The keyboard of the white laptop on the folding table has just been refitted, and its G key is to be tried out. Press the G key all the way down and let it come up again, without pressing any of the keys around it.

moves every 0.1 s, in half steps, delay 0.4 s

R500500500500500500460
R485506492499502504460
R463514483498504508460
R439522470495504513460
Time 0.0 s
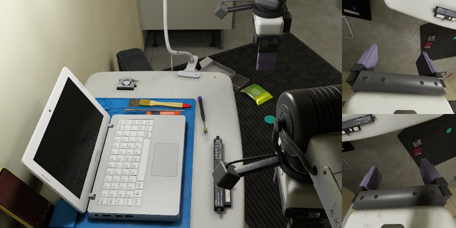C544 R545634434500600500507500600094e596600497 L535623324500600501508499600094e552591245

R419530461494506517460
R410534457493508519460
R408534456493508521460
R408534456492506523460e450514463
R408536456492506523460
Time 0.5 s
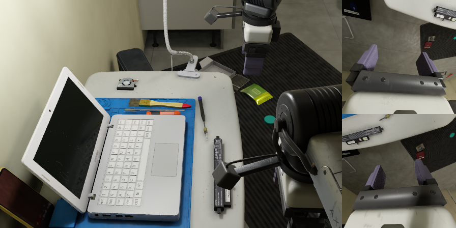C544 R536638430493600498510503599068e591601495 L535623324500600501508499600094e552591245

R410536457493508521463
R410536457493508521500
R408534454492508523500
R408534454492508523500e456522452
R410534457493508521500
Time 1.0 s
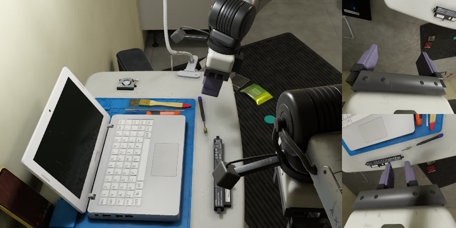C544 R512647418475597493515512598023e577606485 L535623324500600501508499600094e552591245

R409534459493508521500
R410534457493506521500
R410534455492506523500
R416532458493508521500
R424530465493508519500e469520441
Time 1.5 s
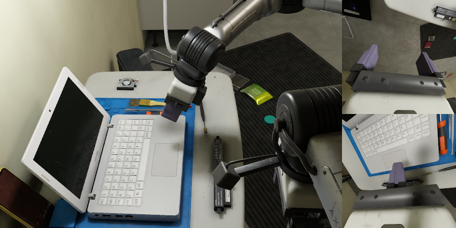C544 R487657407457590489520521596000e565612472 L535623324500600501508499600094e552591245

R439522472494506515500e477516451
R455516481497504512500
R474510487498502508500
hold
hold
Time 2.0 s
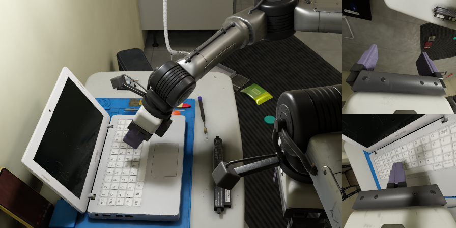C544 R465665396442580487521530593000e555620456 L535623324500600501508499600094e552591245

hold
hold
R497528497
R495554497
R497552497
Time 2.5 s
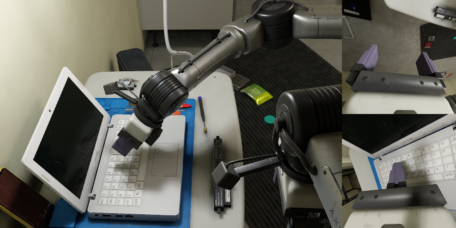C544 R461667394438577487521532592000e553623451 L535623324500600501508499600094e552591245

R499530498
R500518500
R500514502
hold
hold
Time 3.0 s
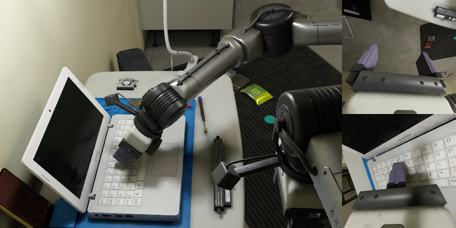C544 R460675394438577487521533592000e553627449 L536623324500600501508499600094e552591245

R500490500
R502476500
R506454501e497470512
R512440501500500500540
R527432499500500500540
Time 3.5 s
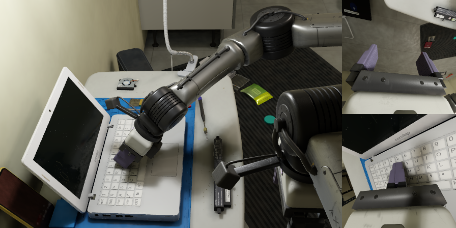C544 R460677394438577487521533592000e553629448 L535623324500600501508499600094e552591245

R544432497500500500540
R561436495500500500540
R571444495500500498540e520470544
R578454495500500498540e520470542
R580462495500500500540e523480541
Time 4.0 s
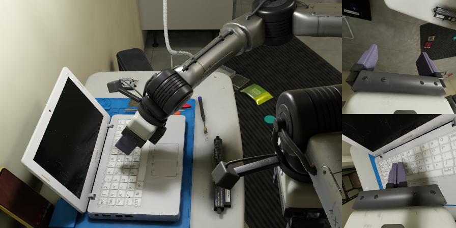C544 R464663394438577487521533592005e554622453 L535623324500600501508499600094e552591245

R578472495500500500540e522488536
R570482493500500498540e517486529
R555490493500500498540
R540492498
R521496499
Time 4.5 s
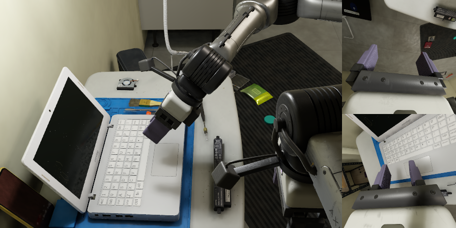C544 R484650392438577487521532592050e559615464 L535623324500600501508499600094e552591245

R506500500
hold
hold
hold
hold
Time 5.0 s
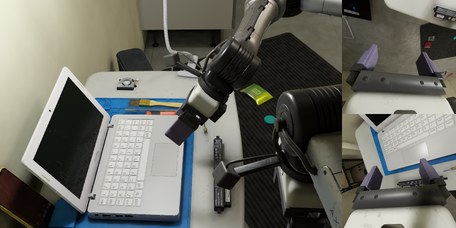C544 R495648391438577487521532592094e562613469 L535623324500600501508499600094e552591245

hold
hold
hold
hold
hold
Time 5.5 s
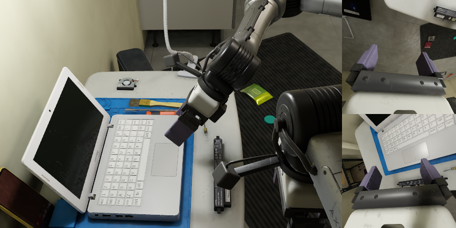C544 R495648391438578487521532592094e562613469 L535623324500600501508499600094e552591245

hold
hold
hold
hold
hold
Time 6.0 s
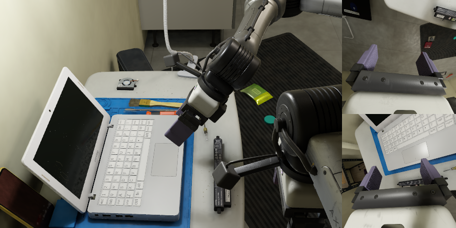C544 R495648391438578487521532592094e562613469 L535623324500600501508499600094e552591245

done
